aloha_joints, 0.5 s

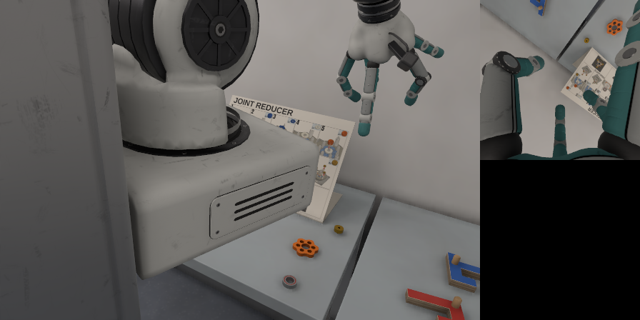R joints -2 -10 144 2 16 -91, 482 16 426, 50 2 -86, -3 100 1, 80, tips 0 -48 147, 113 -37 129, 28 39 146, -28 39 146, -113 -37 129. Torso joints 874. Base. Camera -103 -303 565, 57 70 -43, 79 -61 5
[-0.031, -0.175, 2.510, 0.029, 0.280, -1.588, 0.50, 0.000, -0.048, 0.147, 0.113, -0.037, 0.129, 0.028, 0.039, 0.146, -0.028, 0.039, 0.146, -0.113, -0.037, 0.129, 0.874, 0.000, 0.000, 0.000]

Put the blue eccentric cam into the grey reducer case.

[-0.032, -0.175, 2.510, 0.027, 0.280, -1.586, 0.50, 0.000, -0.048, 0.147, 0.113, -0.037, 0.129, 0.028, 0.039, 0.146, -0.028, 0.039, 0.146, -0.113, -0.037, 0.129, 0.874, -0.012, 0.036, 0.044]
